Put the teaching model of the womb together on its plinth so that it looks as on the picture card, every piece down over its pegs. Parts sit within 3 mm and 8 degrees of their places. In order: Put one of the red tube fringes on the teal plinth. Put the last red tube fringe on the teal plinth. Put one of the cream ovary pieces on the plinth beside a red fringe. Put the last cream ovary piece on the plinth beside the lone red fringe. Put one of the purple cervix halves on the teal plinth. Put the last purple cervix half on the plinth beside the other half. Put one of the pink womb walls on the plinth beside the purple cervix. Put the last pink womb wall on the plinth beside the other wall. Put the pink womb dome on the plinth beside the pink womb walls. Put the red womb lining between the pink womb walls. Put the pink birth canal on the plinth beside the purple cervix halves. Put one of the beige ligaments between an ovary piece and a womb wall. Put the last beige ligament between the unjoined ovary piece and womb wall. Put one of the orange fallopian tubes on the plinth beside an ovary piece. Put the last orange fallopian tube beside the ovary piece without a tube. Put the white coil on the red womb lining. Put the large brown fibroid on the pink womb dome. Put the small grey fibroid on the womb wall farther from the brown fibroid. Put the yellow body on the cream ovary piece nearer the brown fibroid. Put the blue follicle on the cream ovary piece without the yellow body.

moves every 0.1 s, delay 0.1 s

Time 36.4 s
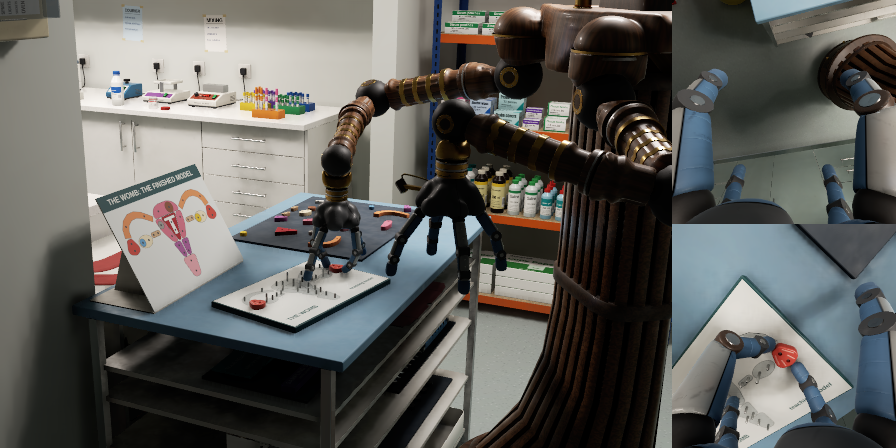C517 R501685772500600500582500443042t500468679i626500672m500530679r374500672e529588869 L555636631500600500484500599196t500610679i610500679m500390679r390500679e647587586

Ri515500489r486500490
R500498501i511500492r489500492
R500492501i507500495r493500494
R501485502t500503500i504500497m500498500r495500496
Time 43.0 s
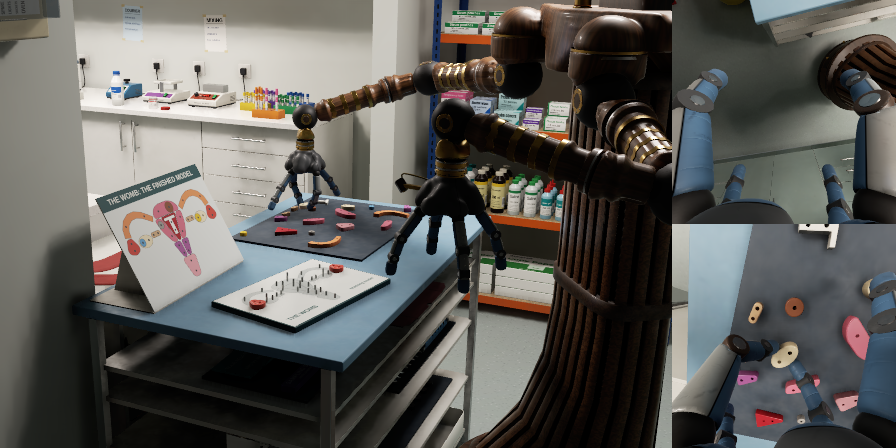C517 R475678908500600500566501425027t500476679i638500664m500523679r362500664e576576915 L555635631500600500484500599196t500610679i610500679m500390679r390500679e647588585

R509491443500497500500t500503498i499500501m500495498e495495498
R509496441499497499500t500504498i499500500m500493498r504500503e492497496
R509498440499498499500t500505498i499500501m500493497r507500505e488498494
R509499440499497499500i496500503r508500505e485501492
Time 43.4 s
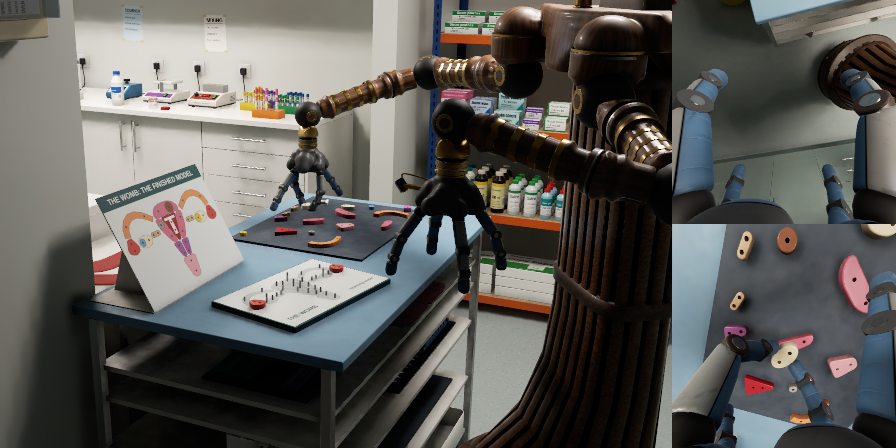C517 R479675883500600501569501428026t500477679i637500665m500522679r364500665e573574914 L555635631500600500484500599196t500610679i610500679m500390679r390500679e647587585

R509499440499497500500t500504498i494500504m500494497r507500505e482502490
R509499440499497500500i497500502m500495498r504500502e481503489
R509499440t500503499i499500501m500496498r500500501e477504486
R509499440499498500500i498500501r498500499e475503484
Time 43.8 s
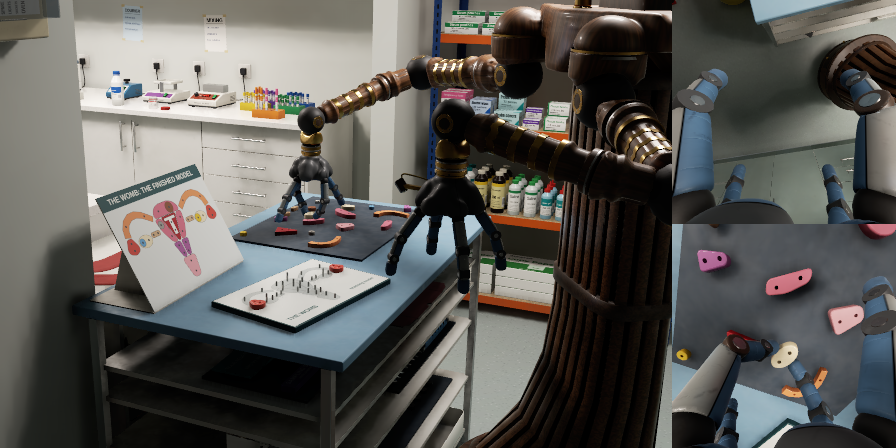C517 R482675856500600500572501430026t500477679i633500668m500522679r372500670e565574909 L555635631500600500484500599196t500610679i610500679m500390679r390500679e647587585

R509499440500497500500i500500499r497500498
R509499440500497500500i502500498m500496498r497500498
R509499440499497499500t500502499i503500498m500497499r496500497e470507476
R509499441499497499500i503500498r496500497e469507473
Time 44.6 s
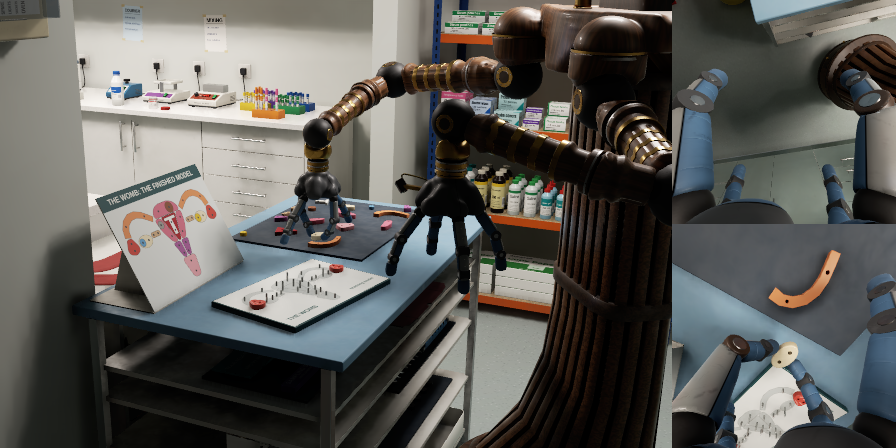C517 R489675802500600500577500437027t500477679i637500664m500523680r363500665e540578887 L555635631500600500484500599196t500610679i610500679m500390679r390500679e647587585

R509499441i503500498e470508459
R508500442500498500500t500502499m500497498
R508502445500497501500t500504498i498500502m500495497r501500501
R508504451499497501500i496500503m500494497r505500504
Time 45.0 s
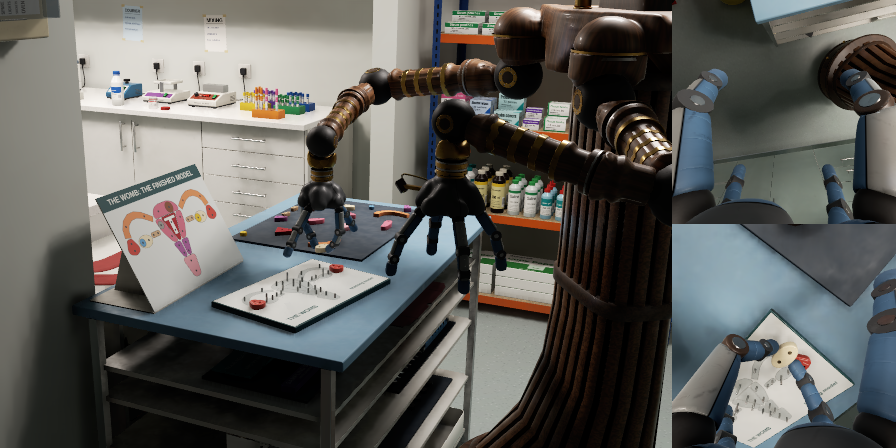C517 R492675776500600500579500439027t500476679i641500662m500523679r360500662e527582869 L555635631500600500484500599196t500610679i610500679m500390679r390500679e647587585

R507506465t500505498i496500503r507500505e486507470
R504507480499499500500i495500503m500494497r507500505e491504479
R502504493i494500504r506500504e496504489
R501501500i493500505r506500504e499503496
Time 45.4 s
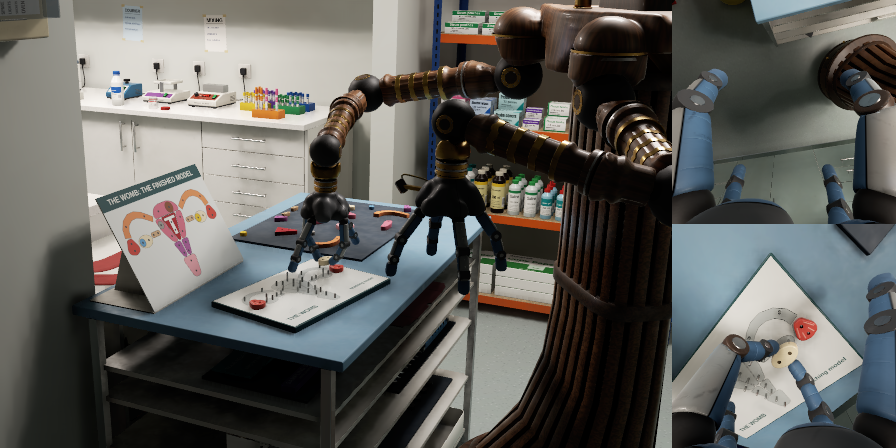C517 R494678762500600500581500441026t500477679i635500666m500522679r367500668e523584860 L555636631500600500484500599196t500610679i610500679m500390679r390500679e647587585

Ri492500505r505500503e500502499
Rr504500502
Rr503500502
hold
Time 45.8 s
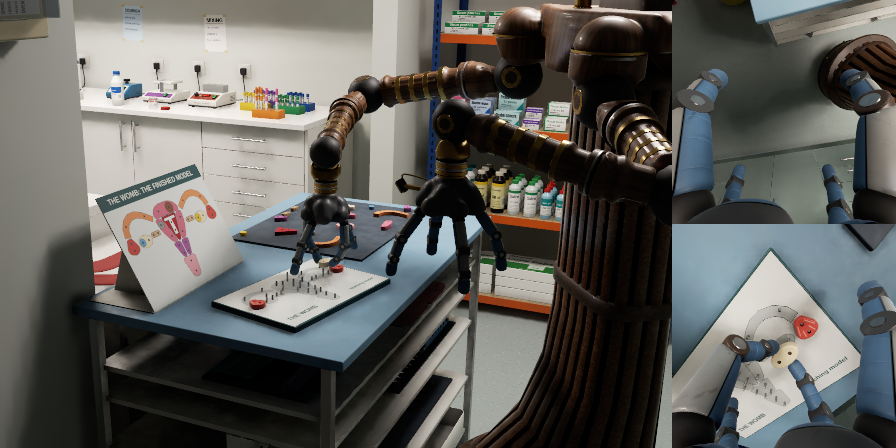C517 R494678762500600500581500441026t500477679i627500672m500522679r373500671e523584860 L555635631500600500484500599196t500610679i610500679m500390679r390500679e647587586

R501500502
R501500503
R501499503
hold
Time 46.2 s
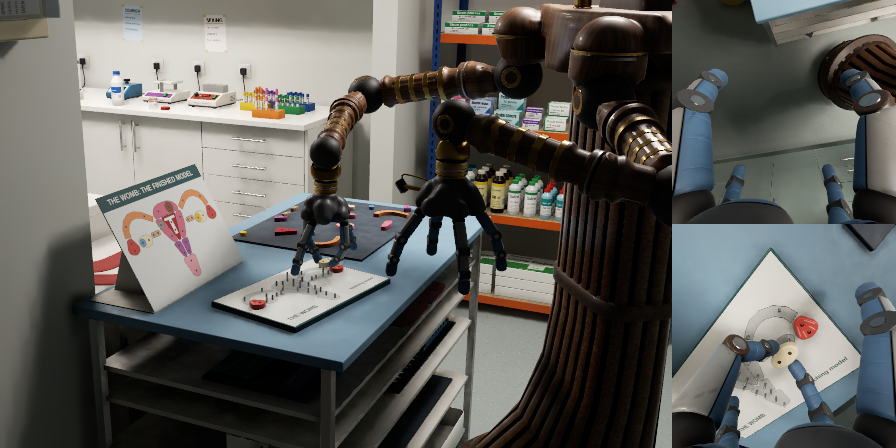C517 R494678762500600499581500441026t500477679i626500672m500522679r374500672e523584861 L555636631500600500484500599196t500610679i610500679m500390679r390500679e647587585

hold
hold
R500500501501501500500
R500501501
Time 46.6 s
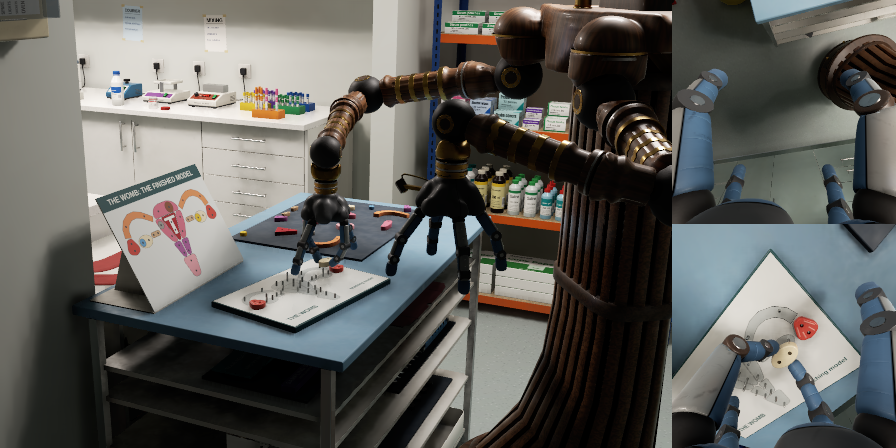C517 R494678763500600500581500441026t500477679i626500672m500522679r374500672e523584860 L555636631500600500484500599196t500610679i610500679m500390679r390500679e647587586

R501503501
R501505501
R501507501
R501508501
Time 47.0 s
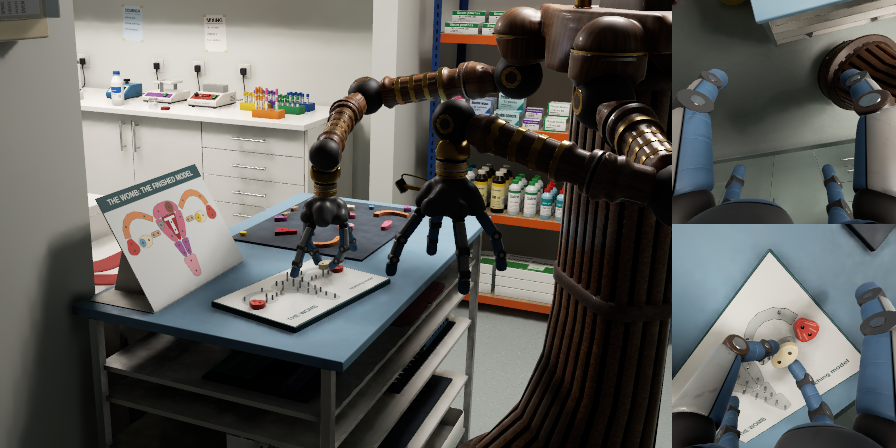C517 R494681763500600501580500441026t500477679i626500672m500522679r374500672e523586860 L555636631500600500484500599196t500610679i610500679m500390679r390500679e647587586

R501508501
R501507501
R501507501
R501506501
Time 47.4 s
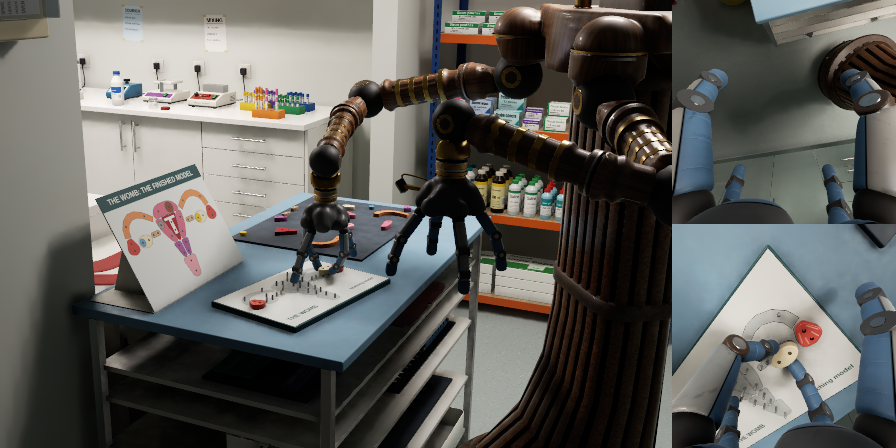C517 R494684763500600500580500441026t500477679i626500672m500522679r374500672e524588859 L555636631500600500484500599196t500610679i610500679m500390679r390500679e647587586

R501503501
hold
hold
R501500501t500502499m500497499
Rt500499500m500499500
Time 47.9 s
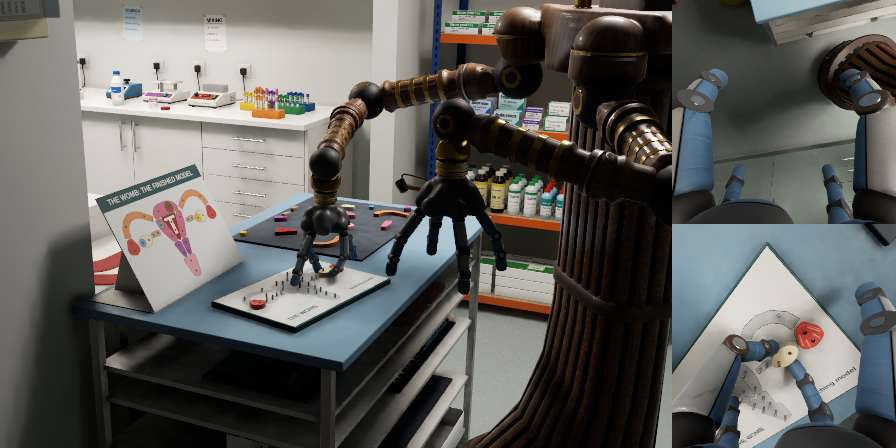C517 R494685763500600500580500441026t500477679i626500672m500522679r374500672e524589859 L555636631500600500484500599196t500610679i610500679m500390679r390500679e647587586

Rm500501500
Rt500498500m500502500
Rt500498500m500503500
Rt500497500m500503500
Rm500503500
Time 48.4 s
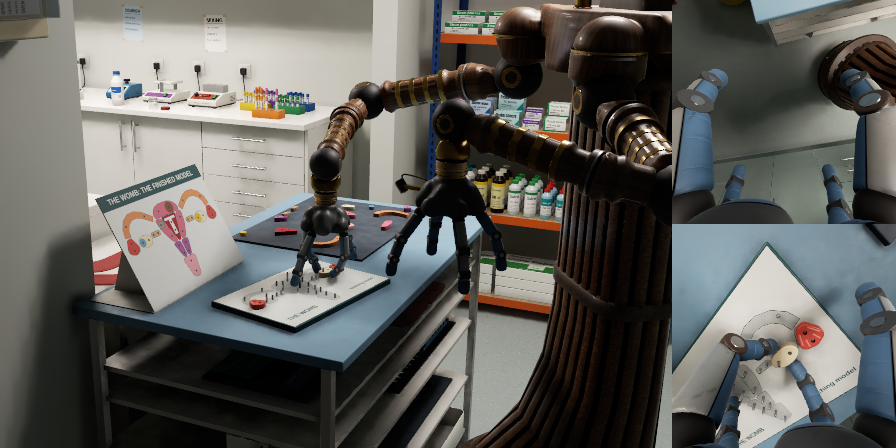C517 R494685763500600500580500441032t500474679i626500672m500525679r374500672e524589859 L555636631500600500484500599196t500610679i610500679m500390679r390500679e647587586

hold
hold
hold
R500495501
R500488501
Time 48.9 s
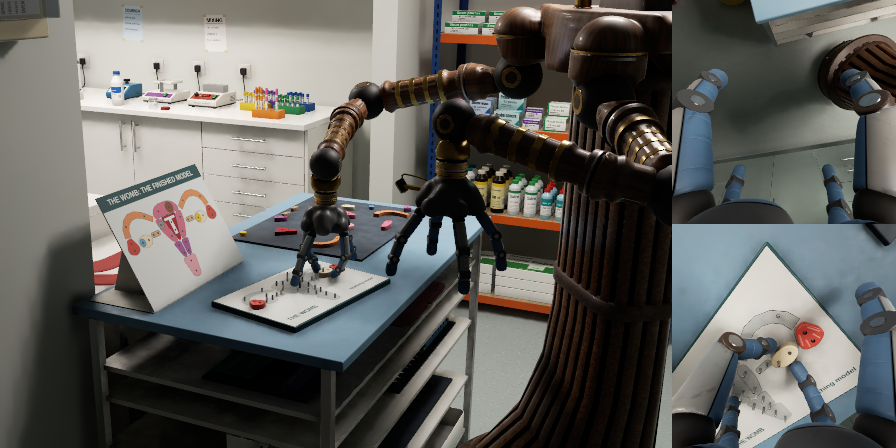C517 R494685763500600500580500441035t500472679i626500672m500527679r374500672e524588859 L555636631500600500484500599196t500610679i610500679m500390679r390500679e647587586

R501481502t500499500i509500494m500501500r491500494
R502477505499501500500i514500491r486500490
R503477518500504500500i514500490r485500489e505487516
R504481538500508500500i510500492r489500491e513486530
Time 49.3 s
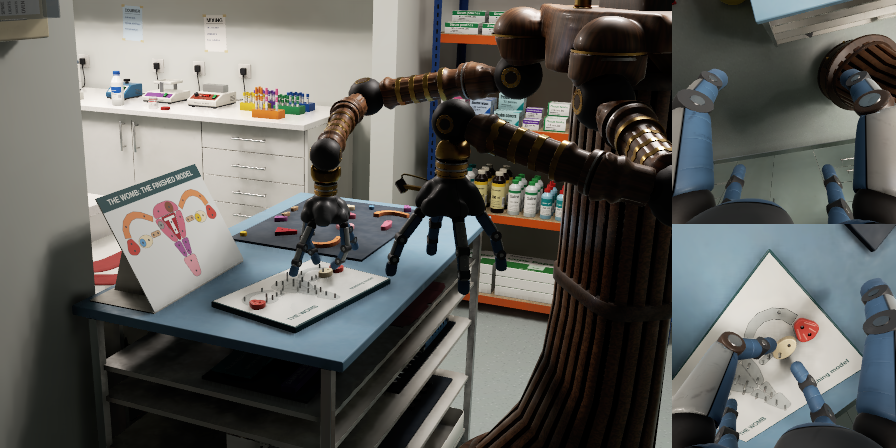C517 R494677764500600500580500440037t500472679i637500665m500528679r364500666e525583864 L555636631500600500484500599196t500610679i610500679m500390679r390500679e647587586

R505487553500510500500i506500495r493500494e523490544
R506493561500512500500i504500496e530494549
R506498564500513499500i503500498r498500498e534496548
R506500564500513499500e537496546
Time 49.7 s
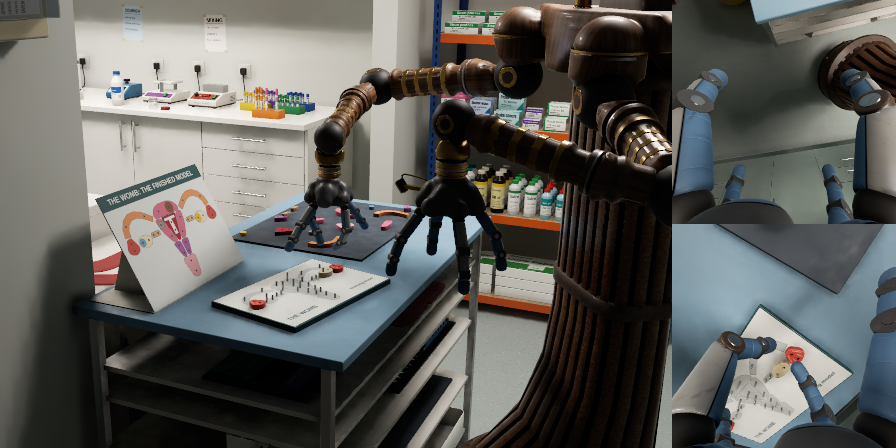C517 R497672787499600500568500427037t500471679i644500659m500528679r355500658e538580885 L555635631500600500484500599196t500610679i610500679m500390679r390500679e647587586

R506500564500513499500r499500499e539495543
R506499564501513500500e540494539
R506499564501513500500e541495535
R506500564500513499500e542495532
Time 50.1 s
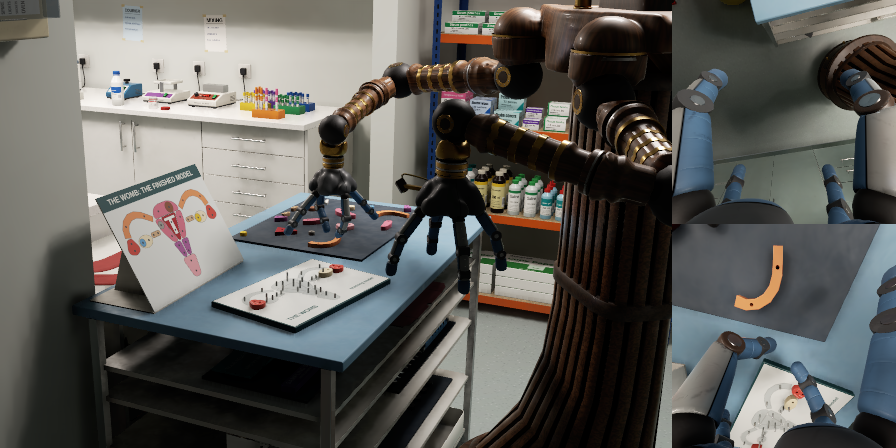C517 R499672816499600500553500415037t500471679i646500657m500528679r355500657e557577904 L555635631500600500484500599196t500610679i610500679m500390679r390500679e647587586

R507500564500513499500e543496529
R507500564501513500500e540494524
R506499564501513500500e539493521
R506499563501513500500e538495518
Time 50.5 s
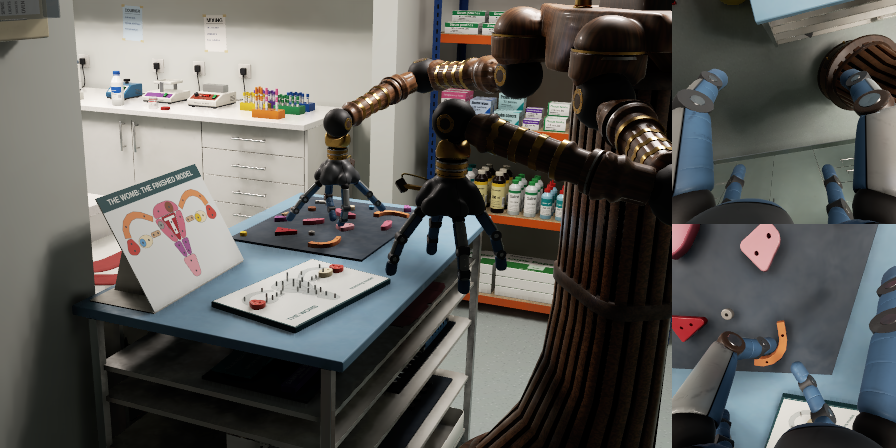C517 R502672844500600500534500406037t500471679i646500658m500528679r355500657e577575916 L555635631500600500484500599196t500610679i610500679m500390679r390500679e647587586

R506499563500513500500e538495516
R506500563500513500500
R506499564501513500500
R506499564501513500500e528496508
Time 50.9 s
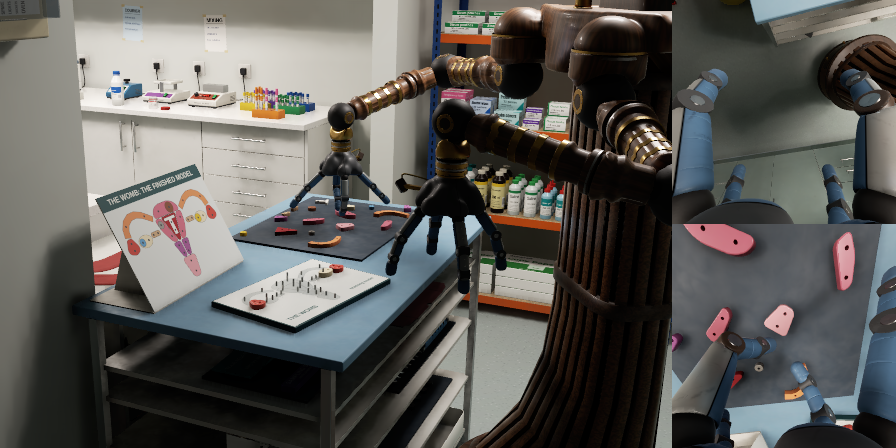C517 R504672872500600499515499401037t500471679i646500658m500528679r355500657e595574922 L555635631500600500484500599196t500610679i610500679m500390679r390500679e647587586

R507499563501513500500e524497506
R507500563501513500500e522497505
R506500563500513500500e520498504
R506500563501513500500
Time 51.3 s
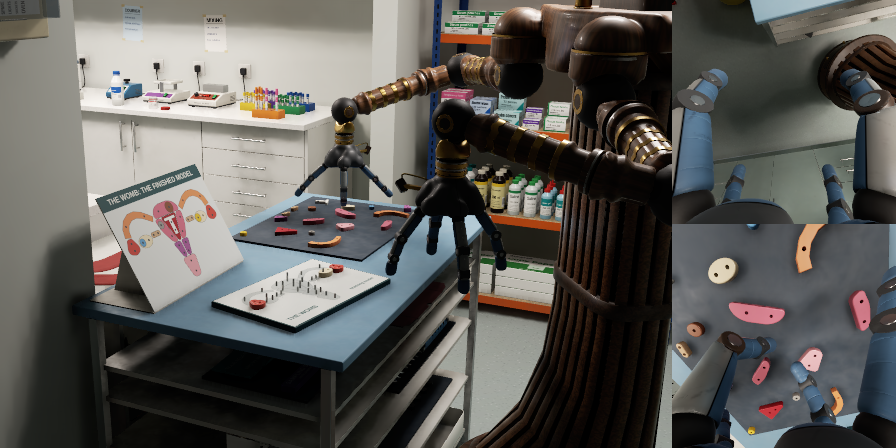C517 R507672901500600499495499400037t500471679i646500658m500528679r355500657e605572924 L555635631500600500484500599196t500610679i610500679m500390679r390500679e647587585

R506502561501512500500
R506505557501512500500e508506500
R505509545501510501500e503505500
R504511527501506501500
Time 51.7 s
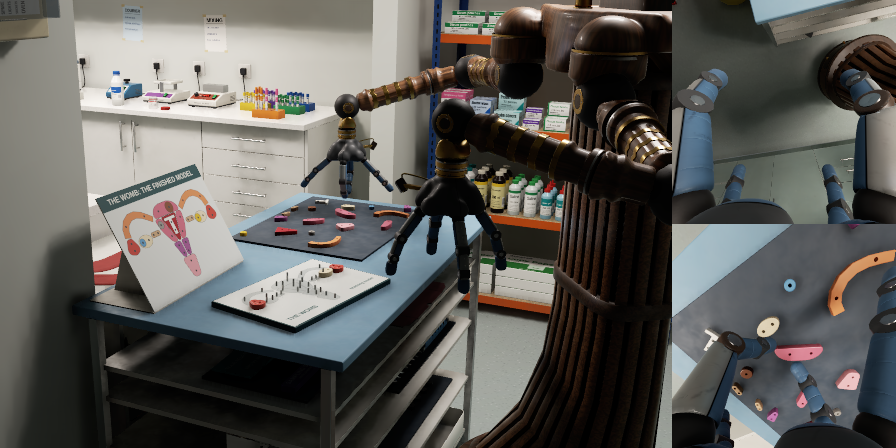C517 R509674927500600499476499403037t500471679i646500658m500528679r355500657e609575925 L555635631500600500484500599196t500610679i610500679m500390679r390500679e647587586

R502509512
R501502503
R501500499501500500500
L502500499
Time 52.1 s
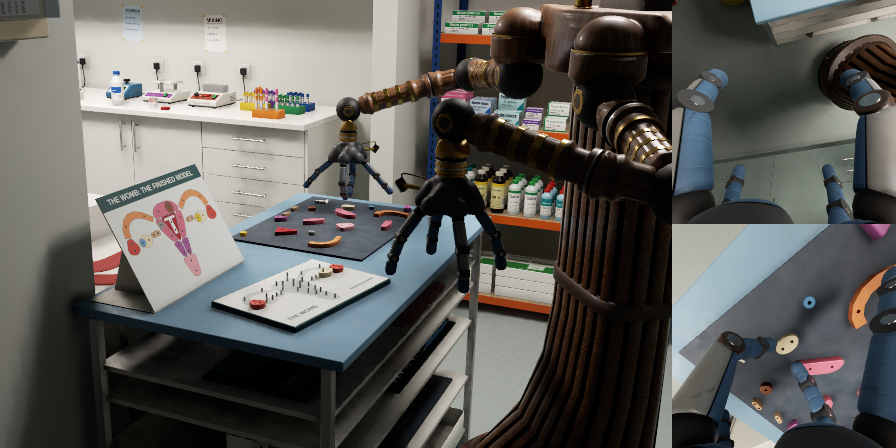C517 R510678932500600499473499404037t500471679i646500658m500528679r355500657e610576925 L555635631500600500484500599196t500610679i610500679m500390679r390500679e647587585

hold
hold
hold
R501498498
hold
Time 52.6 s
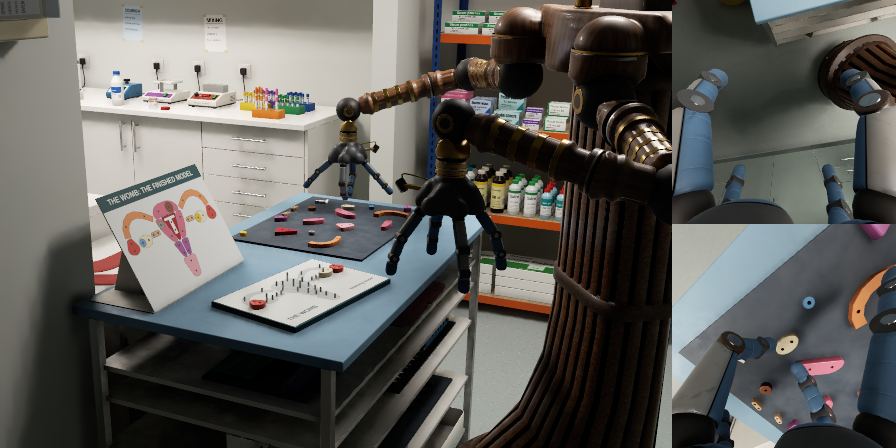C517 R510678932500600500473500404037t500471679i646500658m500528679r355500657e609576925 L555635631500600500484500599196t500610679i610500679m500390679r390500679e647587585

hold
hold
R502505498500501500500
R503511497
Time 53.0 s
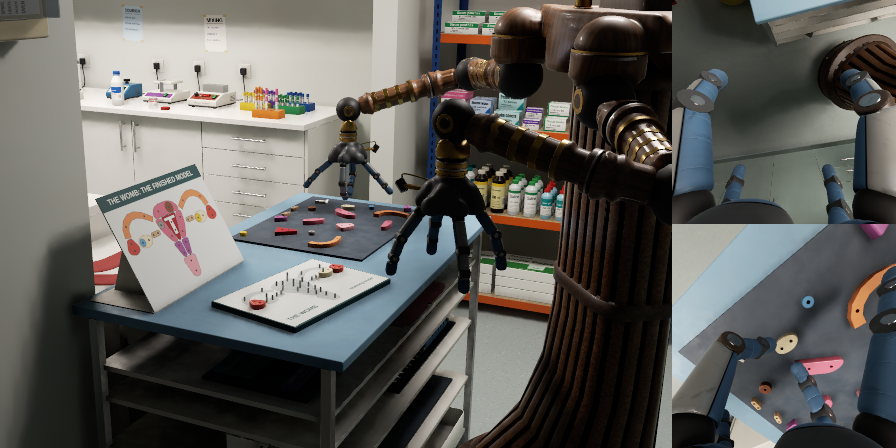C517 R510678932500600500472500404037t500471679i646500658m500528679r355500657e609577925 L555635631500600500484500599196t500610679i610500679m500390679r390500679e647587585

R503517497500501500500
R502519498
R501515498
R501509499
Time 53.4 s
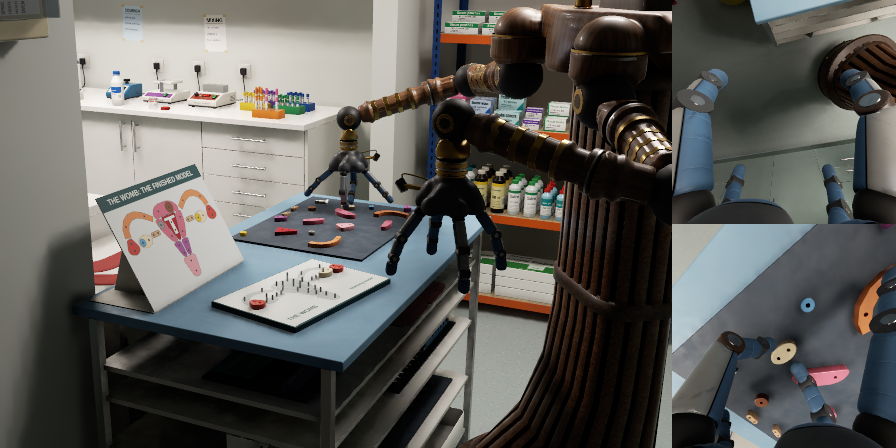C517 R510686931500600499471500404037t500471679i646500658m500528679r355500657e609582924 L555635631500600500484500599196t500610679i610500679m500390679r390500679e647587585

R501504499
hold
hold
Rt500505500m500495500
hold
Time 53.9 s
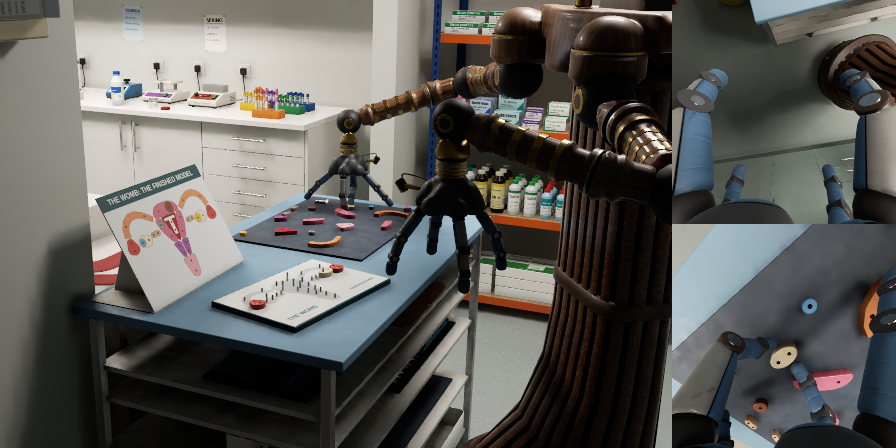C517 R510687931500600500471500404037t500472679i646500658m500528679r355500657e609583924 L555635631500600500484500599196t500610679i610500679m500390679r390500679e647587585

Rt500505500m500495500
Rt500503499i499500501m500496498r501500501
Ri496500504m500495498r503500503
Rt500504498i495500504m500495498r504500504
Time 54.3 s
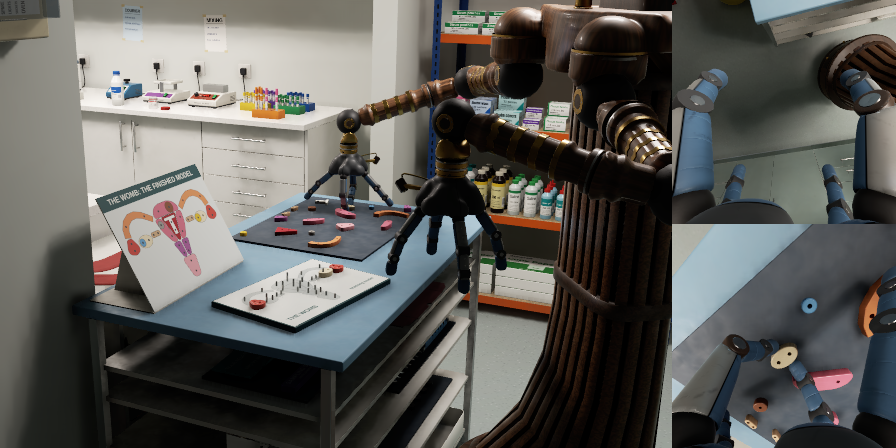C517 R510687931500600500471500404027t500476679i646500658m500523679r355500658e609583924 L555635631500600500484500599196t500610679i610500679m500390679r390500679e647587585

Ri495500504r506500505
Ri497500502r508500506
Rt500503499r508500506
hold
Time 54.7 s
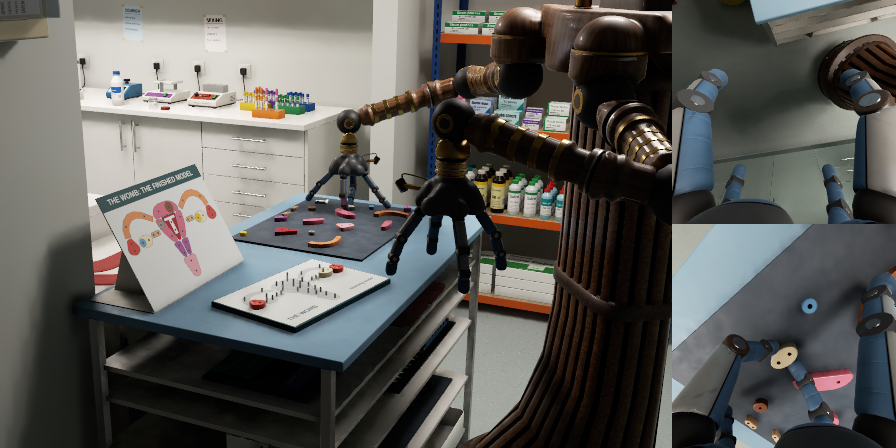C517 R510687931500600500471500404027t500477679i635500667m500523679r363500664e609583924 L555635631500600500484500599196t500610679i610500679m500390679r390500679e647587585

hold
R501492500t500504498i504500497m500494497r503500502e498492501
R501484498i503500498r505500503
R499476491500499500500i502500498m500493497r506500504
